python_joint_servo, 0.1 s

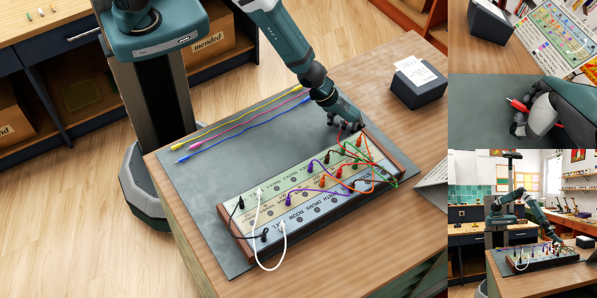R joints -41 59 84 0 0, 552 448 11, 0 0 -100, 75 66 0, 14, tips 17 27 107, 17 68 108, 6 44 74. Torso joints 706. Base. Camera 1245 -135 1147, -56 16 -81, 38 92 -7
arm.servo_j([-0.716, 1.032, 1.469, -0.003, 0.000])
arm.gripper.move(0.014)
arm.move_thumb(0.017, 0.027, 0.107)
arm.move_index(0.017, 0.068, 0.108)
arm.move_middle(0.006, 0.044, 0.074)
torso.move(0.706)
base.move(0.000, 0.000, 0.000)

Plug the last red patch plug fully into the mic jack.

arm.servo_j([-0.717, 1.030, 1.470, -0.003, 0.000])
arm.gripper.move(0.010)
arm.move_thumb(0.018, 0.031, 0.107)
arm.move_index(0.018, 0.063, 0.108)
